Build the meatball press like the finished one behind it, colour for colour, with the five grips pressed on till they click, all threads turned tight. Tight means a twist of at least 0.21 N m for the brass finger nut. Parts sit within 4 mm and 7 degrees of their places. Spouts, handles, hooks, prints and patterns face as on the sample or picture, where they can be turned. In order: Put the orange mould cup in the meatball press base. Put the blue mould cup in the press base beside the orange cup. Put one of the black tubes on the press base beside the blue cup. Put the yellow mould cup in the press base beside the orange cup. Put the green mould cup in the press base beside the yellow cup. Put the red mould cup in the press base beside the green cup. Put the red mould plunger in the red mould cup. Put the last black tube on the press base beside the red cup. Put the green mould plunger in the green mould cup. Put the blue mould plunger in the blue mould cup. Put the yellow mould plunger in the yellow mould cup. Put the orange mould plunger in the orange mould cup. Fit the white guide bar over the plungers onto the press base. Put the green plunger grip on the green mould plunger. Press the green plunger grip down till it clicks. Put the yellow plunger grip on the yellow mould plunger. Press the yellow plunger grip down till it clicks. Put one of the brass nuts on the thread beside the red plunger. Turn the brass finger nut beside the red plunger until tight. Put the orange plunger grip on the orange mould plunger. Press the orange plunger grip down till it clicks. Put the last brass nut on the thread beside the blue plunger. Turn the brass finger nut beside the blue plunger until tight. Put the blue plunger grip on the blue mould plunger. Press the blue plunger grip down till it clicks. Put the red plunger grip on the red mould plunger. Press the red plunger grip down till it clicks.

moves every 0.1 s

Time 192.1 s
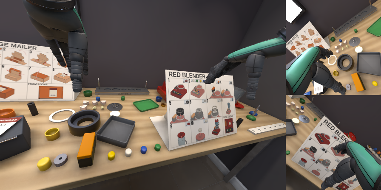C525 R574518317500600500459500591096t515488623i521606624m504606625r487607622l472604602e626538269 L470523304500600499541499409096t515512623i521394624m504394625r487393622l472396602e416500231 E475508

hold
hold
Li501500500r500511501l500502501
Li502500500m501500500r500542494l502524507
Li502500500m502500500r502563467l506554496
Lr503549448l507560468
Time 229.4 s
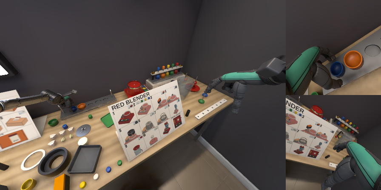C539 R580562315500600500474500597096t515488623i523606624m506606625r490540566l479539560e626568241 L373632369501600501551500414061t515491624i524417625m506413625r490459565l479461559e394545272 E500536

L505484500500501500500t500499500i499500500m500501500r500501501l500500501
L514486501500502500500t500501500i500498500m500502500
L526485501500504500500l500500501
L537482501500506500500
L544478502500508500500e497486496
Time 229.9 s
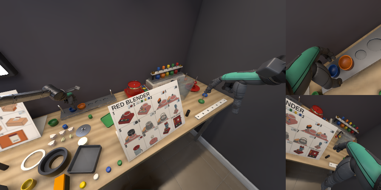C539 R580562315500600500474500597096t515488623i523606624m506606625r490540566l479539560e626568241 L384624369501600501545501411059t515490624i524416625m506416625r490460566l478461560e391540270 E500536

L548476502500508500500e500484501
L548476502499508500500e501487501
L549477502499508500500e502490502
L547477502500508500500e503489503
L545477502500508500500
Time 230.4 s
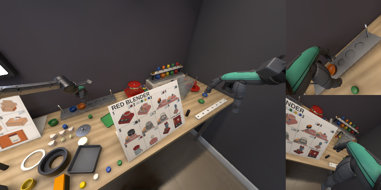C539 R580562315500600500474500597096t515488623i523606624m506606625r490540566l479539560e626568241 L408612370500600501533501406059t515490624i524416625m506416625r490460566l479461560e392534270 E500536

L538481501499507500500
L530486501499505500500
L518491501500503499500
hold
L501499500
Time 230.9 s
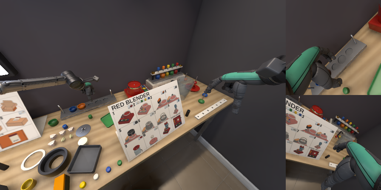C539 R580562315500600500474500597096t515488623i523606624m506606625r490540566l479539560e626568241 L418607371501600500527500404059t515490624i524416625m506416625r490460566l479461560e393531272 E500536

L500500499500500500500
hold
hold
hold
B494504506
L499500500 B484510516
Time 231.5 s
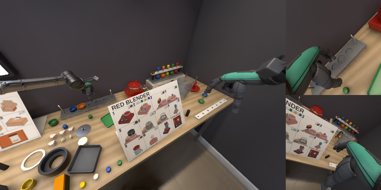C539 R580562315500600500474500597096t515488623i523606624m506606625r490540566l479539560e625568240 L418607371500600500526500404059t515490624i524416625m506416625r490460566l479461560e393531271 E500536

B471517527
B462522535
B457525540
B457525541
B461523536
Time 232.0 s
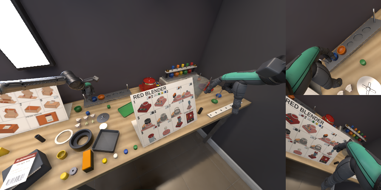C539 R580561315501600500474500597096t515488623i523606624m506606625r490540566l479539560e625568241 L418607371501600500527500404059t515490624i524416625m506416625r490460566l479461560e392531269 E500536

B470518528
B482511518
B493506510
B497510511
B495520521
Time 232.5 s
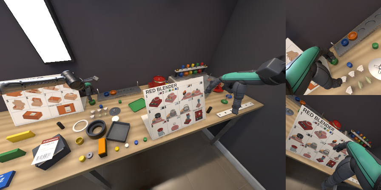C539 R580561315501600500474500597096t515488623i523606624m506606625r490540566l479539560e625568242 L418606371501600501527501404059t515490624i524416625m506416625r490460566l479461560e393531272 E500536

B491532533
B488539540
B487541540
B489535535
B493524525
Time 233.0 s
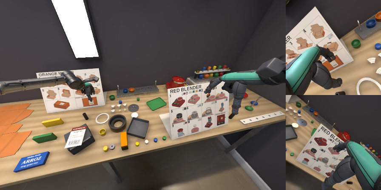C539 R580561315501600500474500597096t515488623i523606624m506606625r490540566l479539560e626568242 L419607371501600500527500404059t515490624i524416625m506416625r490460566l479461560e393531270 E500536

B497511513
B499508510
B499517517
B497531531
B495541541
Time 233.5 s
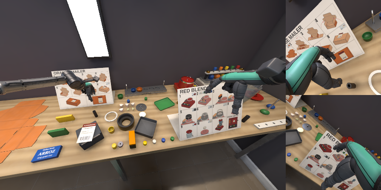C539 R579563315499600500474500597096t515488623i523606624m506606625r490540566l479539560e622568240 L417606371499600500526500404059t515490624i524416625m506416625r490460566l479461560e390531272 E500536

B494546545
B494545543
B495537536
B497524526
B499510512
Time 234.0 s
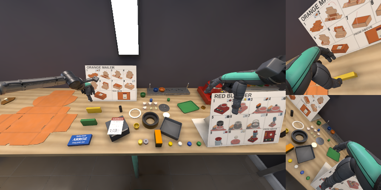C539 R580561315501600500474500597096t515488623i523606624m506606625r490540566l479539560e628568241 L419607371501600500527500404059t515490624i524416625m506416625r490460566l479461560e395531272 E500536

hold
hold
hold
hold
hold
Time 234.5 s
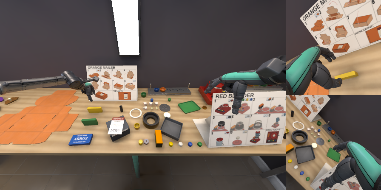C539 R580562315500600500474500597096t515488623i523606624m506606625r490540566l479539560e625568241 L418607371500600500526500404059t515490624i524416625m506416625r490460566l479461560e393531272 E500536

hold
hold
hold
hold
hold
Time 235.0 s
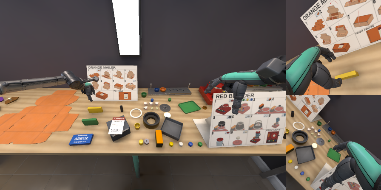C539 R580562315500600500474500597096t515488623i523606624m506606625r490540566l479539560e626568241 L418607371501600500527500404059t515490624i524416625m506416625r490460566l479461560e393531272 E500536

L509503500500502500500t500494500i500506500m500505500
L520506500500503500500t500488500i500511500m500511500
L534509500500505500500t500498500i500501500m500502500
L542511500500507500500t500495500i500502500m500502500r500500499l500500499
L548513499500508500500t500499500i500503500m500502500r500499500e516501517
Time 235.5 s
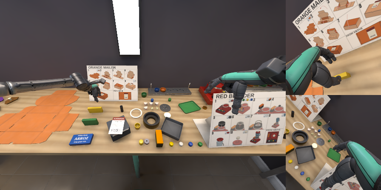C539 R580562315500600500474500597096t515488623i523606624m506606625r490540566l479539560e626568241 L427609371501600500522500402046t515483624i524422625m506422625r490460566l479461560e397532276 E500536

L549514499500508500500t500496500m500505500
L549514500500508500500t500496500i500505500m500505500
L549514500500509500500i500502500m500501500
L547512500500508500500t501492499i500504499m500503499r500500498l501500499e521506517
L543512499500507500500t500499500i500501500m500501500r500501500l501500500e521505516
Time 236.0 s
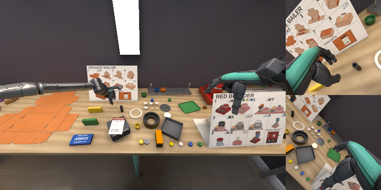C539 R580562315500600500474500597096t515488623i523606624m506606625r490540566l479539560e626568241 L454617371500600500506500400034t515477624i524428625m506427625r490459566l478461559e406535285 E500536

L534510499500506500500t500501500e518504513
L524507500500504500500r500500501l500500501e514502509
L512502500e507500504
hold
hold
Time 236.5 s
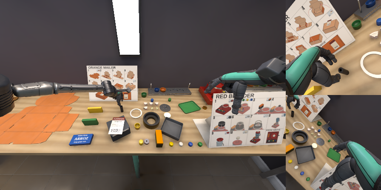C539 R580562315500600500474500597096t515488623i523606624m506606625r490540566l479539560e626568241 L465620371500600500500500400034t515478624i524428625m506428625r490460566l479461560e412536289 E500536

hold
hold
hold
L500510501500501500500
L499520502
L499527502
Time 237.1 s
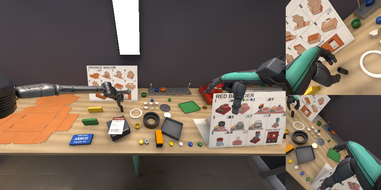C539 R580562315500600500474500597096t515488623i523606624m506606625r490540566l479539560e626568241 L465624371500600500499500400034t515478624i524428625m506428625r490460566l479461560e413538289 E500536

L499526502
L500524501
L500519500
L500511500
hold
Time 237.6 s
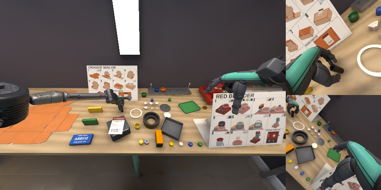C539 R580562315500600500474500597096t515488623i523606624m506606625r490540566l479539560e626568241 L464634371500600499499499400034t515478624i524428625m506428625r490460566l479461560e416544290 E500536

hold
Lt500498500i500503500m500503500
Lt500492500i500509500m500508500
Lt500489500i500512500m500512500
Lt500496499i500502499m500502499r500500499
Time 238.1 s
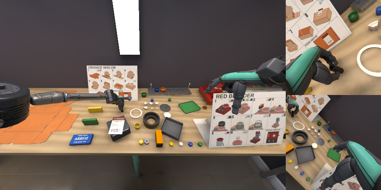C539 R580562315500600500474500597096t515488623i523606624m506606625r490540566l479539560e626568241 L464634371500600500499500400017t515470624i524438626m506437625r490460566l479461560e416544290 E500536

Lt500501500i500502500m500501500r500501500
Lt500501500i500501500m500501500
Lt500496500i499505500m500504500r500500499l500500499
Lt500499500i500502500m500502500r500499500l501500500
Lt500498500i500502500m500502500
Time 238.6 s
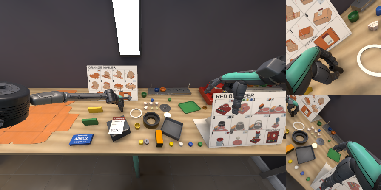C539 R580562315500600500474500597096t515488623i523606624m506606625r490540566l479539560e626568241 L464634371500600500499500400016t515470624i524439626m506438625r490460566l479461559e416544290 E500536

Lt500497499i500502499
Lt501492498i499504499m500503499r500500497l500500498
Lt501489497i499505498m500504498
L500499500r500500497l500500497
L500493500t501490497i499506498m500505497r500500497l501500497
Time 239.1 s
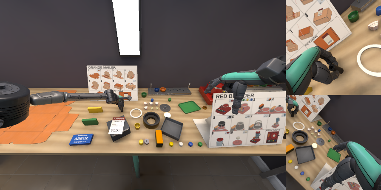C539 R580562315500600500474500597096t515488623i523606624m506606625r490540566l479539560e626568241 L464634371500600500499500400013t515468624i524441625m506439625r490460563l479461557e416544290 E500536

L500485500m500505498r500500497e497489499
L500477500r500500497l501499498e495485498
L500473499r500500497l500500498e494484497
L500473499
L500477500r500499497l500500498
